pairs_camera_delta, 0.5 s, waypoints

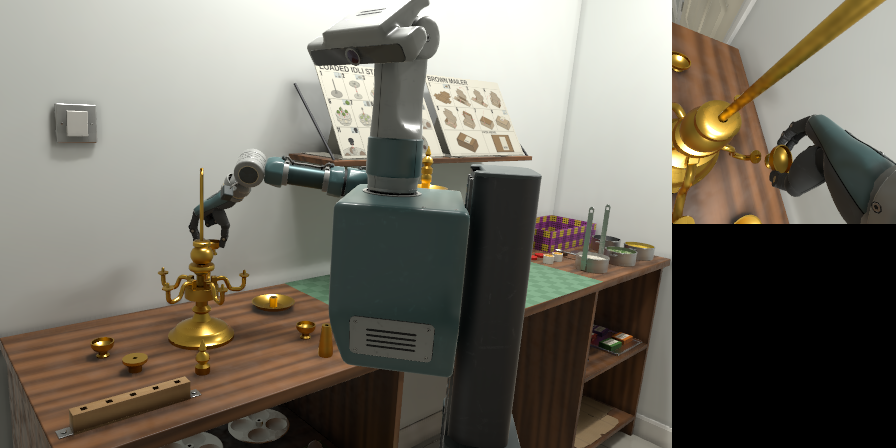R -306 43 1339, -3 91 42, -98 -11 18, 37, tips 15 21 124, 24 72 125, 6 74 125, -10 43 56, -22 42 51. Base. Camera 534, 5 -98 -21

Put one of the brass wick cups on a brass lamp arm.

position x=-4 y=+9 z=-15 rotation rx=-2.1 ry=-0.2 rz=-0.7 grip=-14 thumb thumb_x=+1 thumb_y=+22 thumb_z=-5 index index_x=-1 index_y=-10 index_z=-2 middle middle_x=+0 middle_y=-12 middle_z=-4 ring ring_x=+0 ring_y=+0 ring_z=+0 little little_x=+0 little_y=+0 little_z=+0 | base forward=+0 left=+0 turn_left=+0.0
